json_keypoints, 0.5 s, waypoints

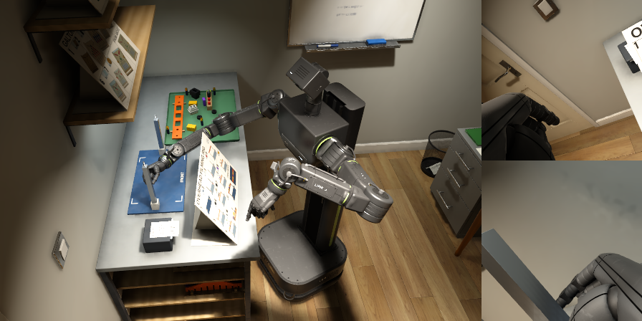R 733 -179 163, 42 90 -12, 91 -42 3, 8, tips 13 24 104, 13 51 105, 5 38 53, -9 36 47, -18 35 43. L 468 301 324, 0 0 -100, -100 0 0, 60, tips 13 11 103, 13 -88 104, 5 -37 62, -9 -34 55, -18 -33 51. Base. Camera 903 1028 1386, -32 -65 -69, -89 46 -2
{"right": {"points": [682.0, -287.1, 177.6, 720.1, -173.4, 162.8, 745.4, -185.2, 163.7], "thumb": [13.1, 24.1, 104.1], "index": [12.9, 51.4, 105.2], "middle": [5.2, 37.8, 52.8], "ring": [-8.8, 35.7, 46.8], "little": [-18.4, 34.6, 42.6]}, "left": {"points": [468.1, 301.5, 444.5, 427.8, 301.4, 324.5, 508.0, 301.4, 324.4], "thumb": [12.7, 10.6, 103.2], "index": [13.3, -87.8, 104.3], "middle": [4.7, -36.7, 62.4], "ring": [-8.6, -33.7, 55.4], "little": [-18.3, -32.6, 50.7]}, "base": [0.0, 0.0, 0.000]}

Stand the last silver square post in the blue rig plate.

{"right": {"points": [681.8, -285.7, 169.9, 723.5, -173.9, 154.1, 741.6, -182.3, 154.8], "thumb": [14.9, 40.1, 99.1], "index": [15.2, 36.8, 99.8], "middle": [5.1, 37.8, 52.8], "ring": [-9.0, 35.8, 46.6], "little": [-17.8, 33.8, 43.4]}, "left": {"points": [468.0, 301.3, 444.5, 427.9, 301.3, 324.5, 507.9, 301.3, 324.4], "thumb": [12.7, 10.4, 103.3], "index": [13.7, -89.1, 104.2], "middle": [4.7, -36.7, 62.3], "ring": [-8.6, -33.8, 55.7], "little": [-17.9, -32.8, 51.1]}}
